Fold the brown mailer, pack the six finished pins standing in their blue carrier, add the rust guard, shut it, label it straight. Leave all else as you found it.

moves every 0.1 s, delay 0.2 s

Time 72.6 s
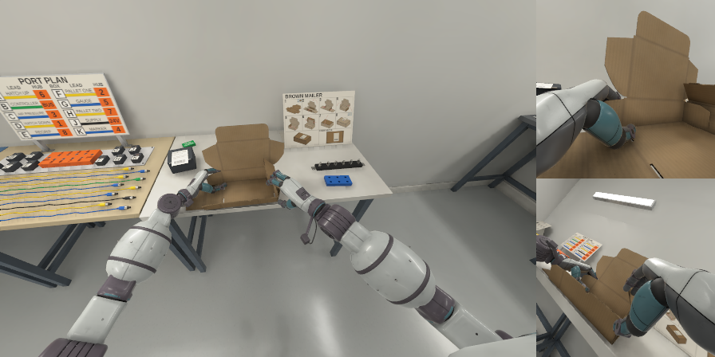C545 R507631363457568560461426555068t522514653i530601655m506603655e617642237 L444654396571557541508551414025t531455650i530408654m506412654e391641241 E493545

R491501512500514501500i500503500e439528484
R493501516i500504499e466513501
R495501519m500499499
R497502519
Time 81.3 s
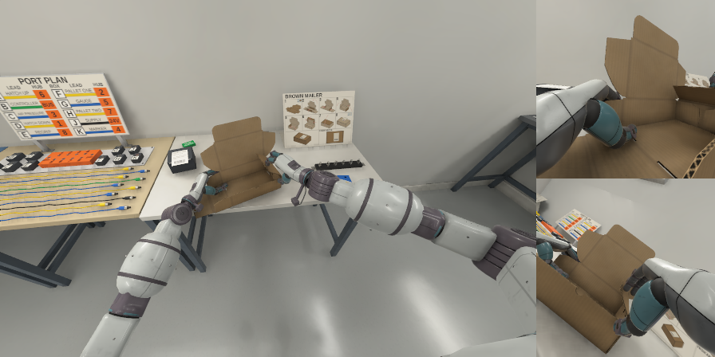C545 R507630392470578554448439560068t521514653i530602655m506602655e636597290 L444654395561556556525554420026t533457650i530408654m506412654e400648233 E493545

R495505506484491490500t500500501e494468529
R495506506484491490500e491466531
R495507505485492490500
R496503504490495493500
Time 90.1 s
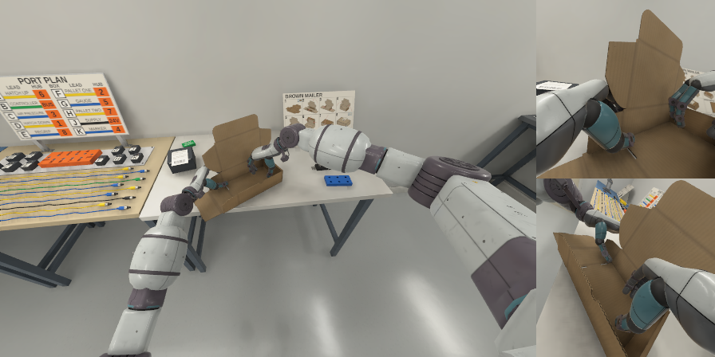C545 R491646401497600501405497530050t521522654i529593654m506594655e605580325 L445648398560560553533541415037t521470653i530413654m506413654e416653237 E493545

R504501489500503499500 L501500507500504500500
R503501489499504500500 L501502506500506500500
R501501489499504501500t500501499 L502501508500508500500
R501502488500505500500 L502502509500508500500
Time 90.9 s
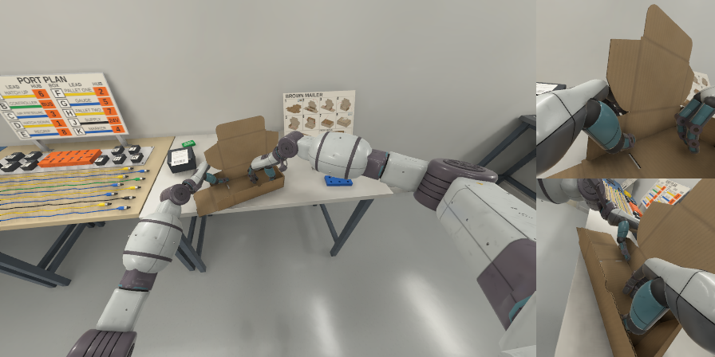C545 R492648392500600500407500537049t521524653i529593654m506594655e611579322 L446648405567560543519542411038t521471653i530413654m506413654e402644248 E493545

R500502487500505500500 L505501508499508500500t500499500
R499501488500505501500t501499501 L506500508500507500500e495490516
R499501489499504501500 L506501506500507500500
R500501493 L504500505500506500500
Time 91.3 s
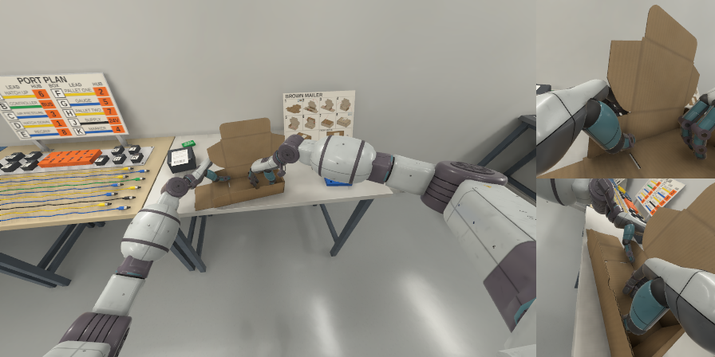C545 R492648387499600501410499544050t521523653i529593654m506594655e614580320 L449648408572560534509541409038t522471653i530413654m506413654e399640255 E493545

R498504507500497499500e494497505 L502501500
R497506520500492499500 L500501496
R497510519500493500500 L499501496500500500500
R499514508
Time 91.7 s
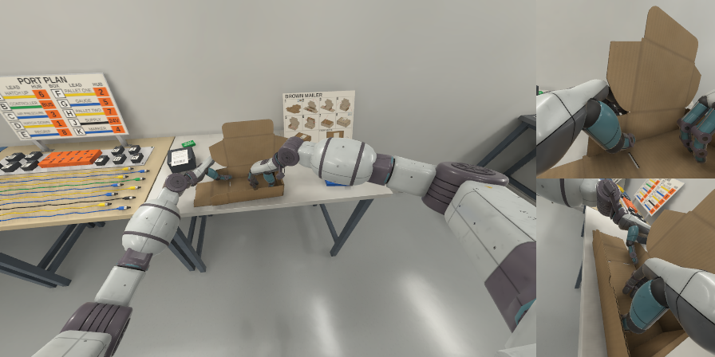C545 R491649389500600500409500541050t522522654i529593654m506594655e611579321 L450648408574560530504541409037t522471653i530413654m506413654e398638257 E493545

R500511500t500500499
Rt499502499 L501501500
Rt499501500
hold
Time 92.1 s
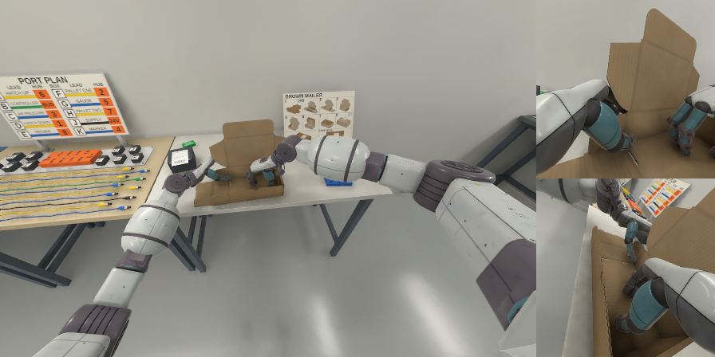C545 R491651392500600500408500538051t522522653i529593654m506594654e609580323 L450648408574560530504541409037t522471653i530413654m506413654e398639257 E493545

Rt499503500i501499500m500499500
Rt500507500i500496500m500498500
Rt500511498i500494499m500496499 L500501502
L499501503
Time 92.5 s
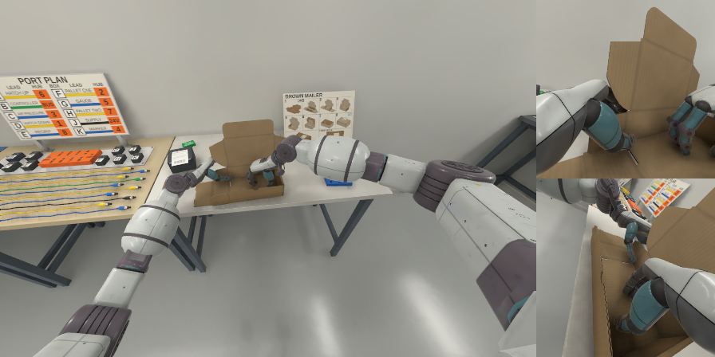C545 R491651392500600500408500538051t522522653i530593654m506593654e609580323 L450648408574560530504541409037t522471653i530413654m506413654e398639257 E493545

R501509500t500509499i500496500m500499500
Rt500504500i500500501m500501500
Rt500501501i500501501
Rt500500501i500502500m500502500
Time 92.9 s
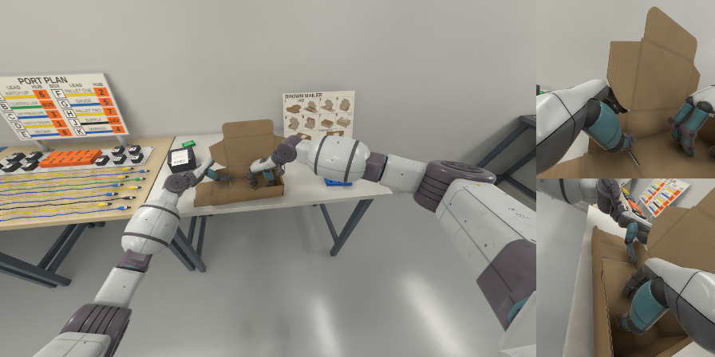C545 R491651392500600500408500538043t522526653i529588654m506591654e610580323 L449648409574560530504541409037t522471653i530413654m506413654e398638258 E493545

Rt500499500i500503500 L493500500497501501500t500497500i500503500m500503500
R500510500i500503500 L479499497492502503500t500496500i500502500m500501500
Rt499498500 L467497494487503504500t501489498i500506499m500504499
R501510500t499498501i500503501 L463497492485503504500t500499500i500501500m500502500
L471497485488501506500t500501500m500500501
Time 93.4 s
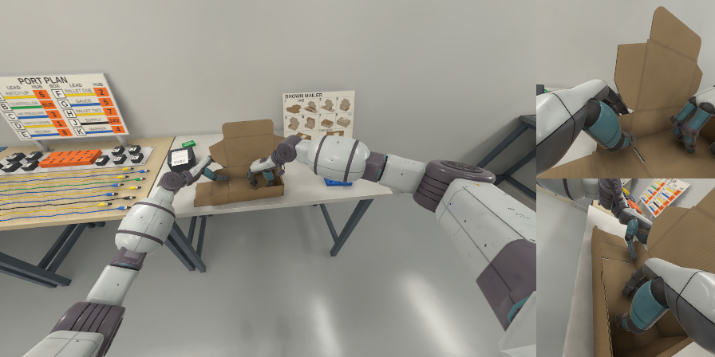C545 R491651392500600500408500538044t522526652i530589654m506592654e609580323 L444648407573564525501535406032t522467653i530415654m506414654e395636258 E493545

L484497474493498510500t500491498i500506499m500503499
L499497466498495514500t499501500i500500501m500501500
Rt499498500 L511495467501493516500t500502501i500499501
L520495473502492517500t500494498i500506498m500503499
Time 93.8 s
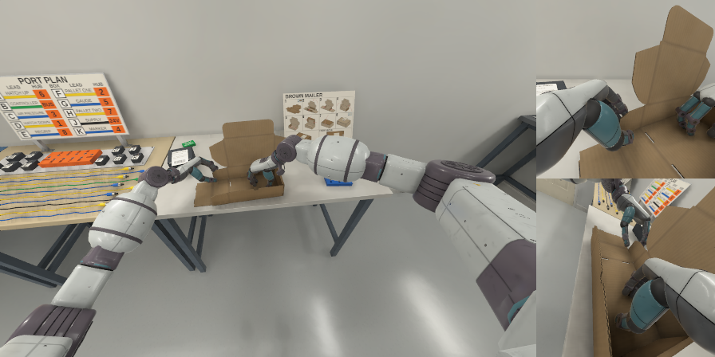C545 R491651392500600500408500538044t522526653i530589654m506592654e609580323 L434646396563576517500521402021t522460652i530419654m506418654e380629252 E493545

L525495481503492517500t502481495i500515496m500507498
L528497489503491517500i500513496m500506498
L530498494504490517500t499510503i500495502m500498502
L532499500505489517500i500489503m500496502
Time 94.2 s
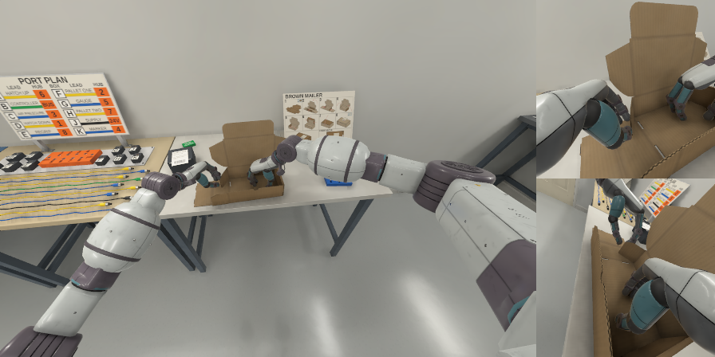C545 R491651392500600500408500538044t522526653i529589654m506592654e609580323 L442645388540588527507526404002t523448649i530428652m506423652e382634245 E493545

L534500506507489516500i500488504
L534502514509490514500i500493502
L532503524511491513500
L521496518508494510500t500495500i500505499m500504500
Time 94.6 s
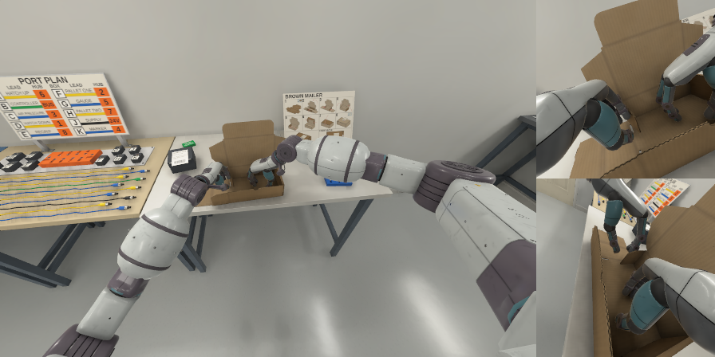C545 R491651392500600500408500538044t522526652i529589654m506592654e609580323 L452644389519591538514536408025t521464653i530417655m506419654e394641247 E493545

L504483500499498505500t500494500i500510499m500505500
L492469484492502501500t500504500i500499499m500497500
L489460478490505499500i500494499m500494500
L490466471490505498500e473485507
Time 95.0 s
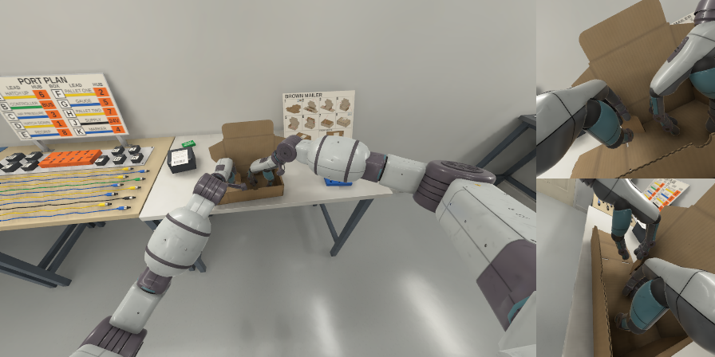C545 R491651392499600500408500538044t522526652i530589654m506592654e609580323 L457639392506590544516542411017t521460653i530423655m506423655e407646250 E493545

L487483460490504497500
L485500452490503496500
L483505449490502496500i500500501
L482506449490502496500
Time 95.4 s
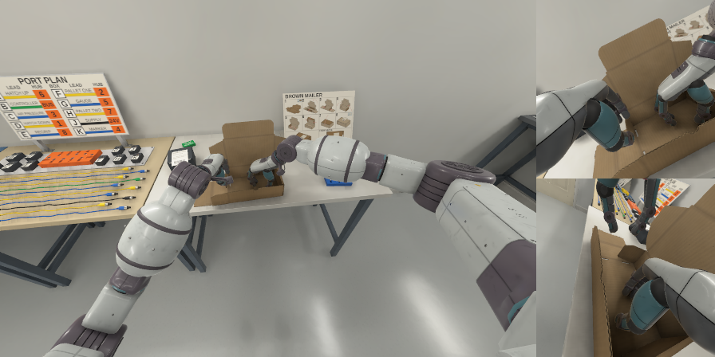C545 R491651392499600500408500538044t522526652i530589654m506592654e609580323 L452628374512594531512529405031t521467653i530416654m506416655e394641248 E493545

L482507449490502496500
L486515456491502497500t500501500m500499500
L492526470494501498500
L497537486496501499500t500502500i500498500m500498500
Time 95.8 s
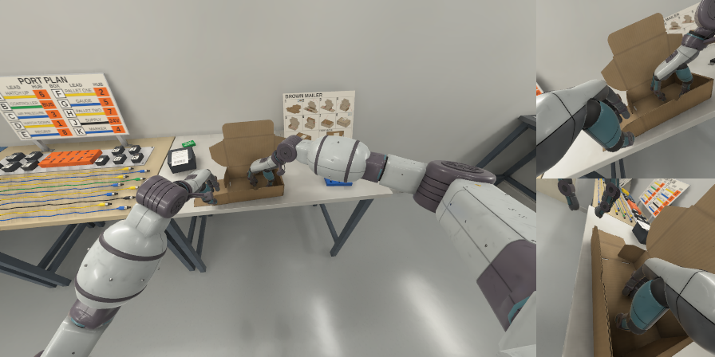C545 R491651392499600500408500538044t522526652i529589654m506592654e609580323 L446631353518596520511518402031t521468653i530416655m506416655e385640232 E493545

L498540501
L495531515t500502500i500497500m500498500
L490517529t500503500m500497500e500497514
L493504536i500498500
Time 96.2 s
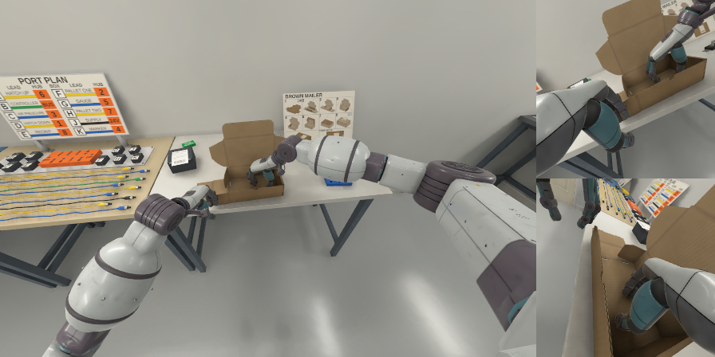C545 R491651392499600500408500538044t522526652i529589654m506592654e609580323 L445644350519597516511515402035t521469653i530414655m506414655e385641224 E493545

L501500537t501504500i500496500m500495500
L512499529t501502500i500498500m500497500
L517498521t500505500i500494500m500496500
L522497514498498501500t500502500i500496500m500499500
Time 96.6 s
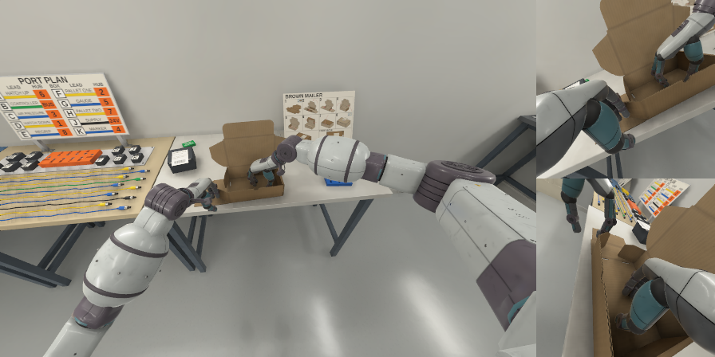C545 R491651392500600500408500538044t522526652i529589654m506592654e610580323 L443646363519597516511514402042t521473653i530412655m506410655e387640233 E493545

L525496511493495503500t500502500i500495499m500499500
L525494509491494504500t500498500i501500500m500502500
L520495508493496504500i501501500
L514498505496498503500t500496500i500503500m500503500
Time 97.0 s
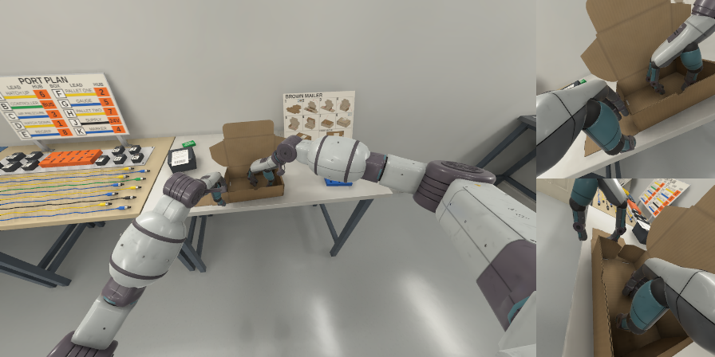C545 R491651392500600500408500538044t522526652i529589654m506592654e610580323 L452644368516598511515508401047t521476653i529408654m506408655e395642244 E493545

L509499504498499501500t500499500i500501500m500501500
L508500503t501492499i500505499m500503499
L508501503t501482496i500511498m500506498
L507502502t501480495i500513497m500507498
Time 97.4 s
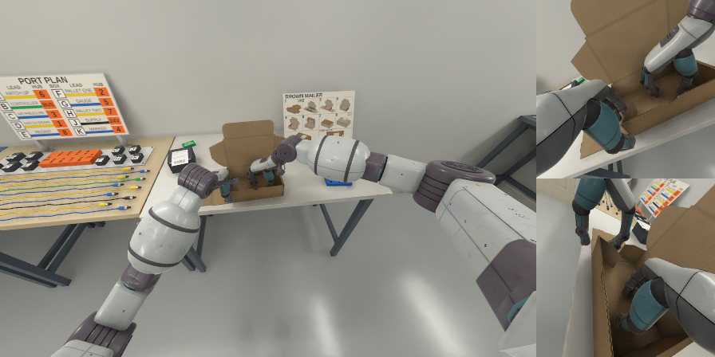C545 R491651392500600500408500538044t522526652i530589654m506592654e610580323 L458643370513599506518504402040t522471653i530410654m506411654e402642253 E493545

L506501501t502478493i500515496m500507498
L505501500t501488496i500509498m500503499
L505500500t503488496i500506498m500502499
L504500501t503490496i500504499m500502499
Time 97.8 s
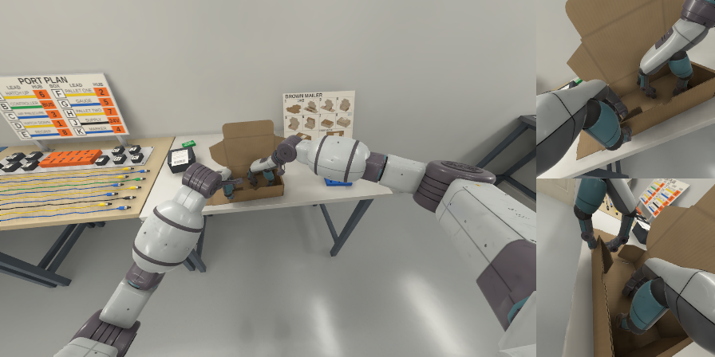C545 R491651392500600500408500538044t522526652i529589654m506592654e609580323 L460643370513599506518504402010t521453649i530425651m506419652e403643254 E493545

L504501500t503485495i500509498m500508499
L505501500i500509498
L506501499t503487496i500510498m500506500
L506502498t504486496i500513497m500505500
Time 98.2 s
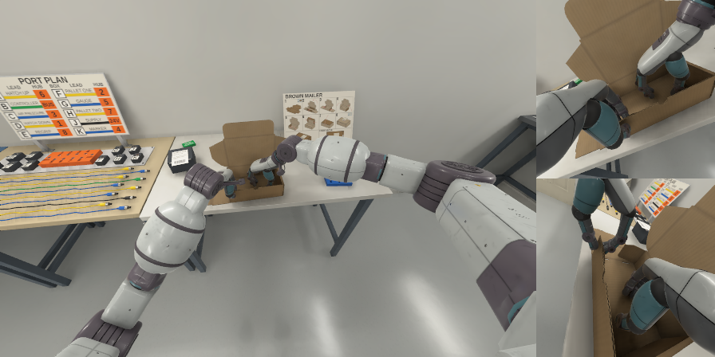C545 R491651392500600500408500538044t522526652i529589654m506592654e610580323 L461643369513599506518504402003t521449648i530426651m506424651e404643254 E493545

L507503498t504485495i500514496
L506503499t504484494i500516495m500505499
L505503501t504482493i499517494m501505498
L503503503t504483494m501505499
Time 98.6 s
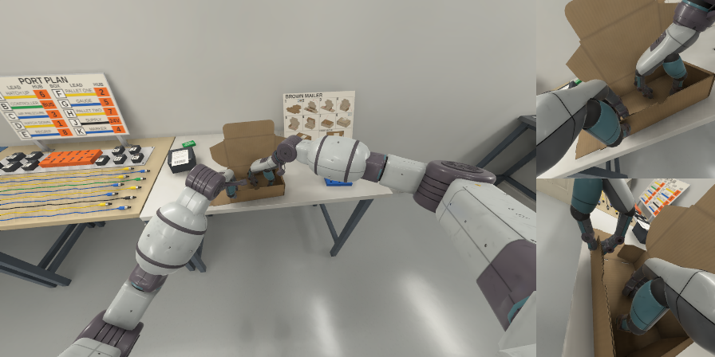C545 R491651392500600500408500538046t520524653i529588654m506592654e610580323 L463643368513599507519504402000t522448649i530427653m506429652e405643254 E493545

L503503504t504483494i500515495m500504499
L502504504t502491497i501507498m500502499
L502504504t500499499i501499500m500499499
L504496505501502500500
